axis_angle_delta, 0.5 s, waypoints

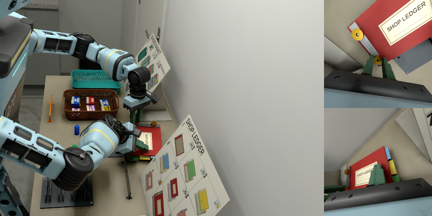R 535 106 49, 72 31 -62, -1 -88 -47, 0. L 500 286 55, 0 -1 -100, -75 -66 1, 23. Base. Camera 417 -1147 965, 11 86 -50, 99 -7 11

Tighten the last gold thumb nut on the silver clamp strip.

right position: 0.0 -0.2 -0.4; rotation: -0.57 0.76 -0.30 0.7
left position: 0.0 0.1 -0.1; rotation: 0.01 -0.01 -1.00 68.2; gripper: 0.0
base: 0.0 0.0 0.0
